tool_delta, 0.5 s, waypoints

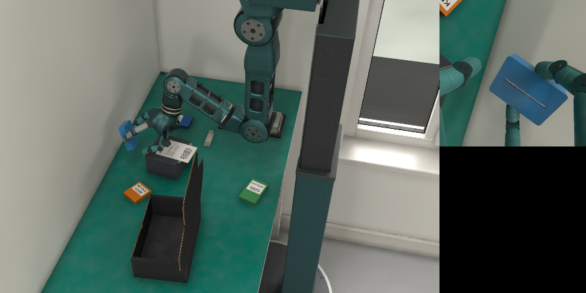R -265 1184 1307, -77 63 -1, -60 -74 31, 67, tips 0 -49 153, 33 19 154, -33 19 154. Base. Camera 1340, 0 68 73, 100 0 0

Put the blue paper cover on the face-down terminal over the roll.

R394488445511495434485t500500500i481489494m519489494 B501500499
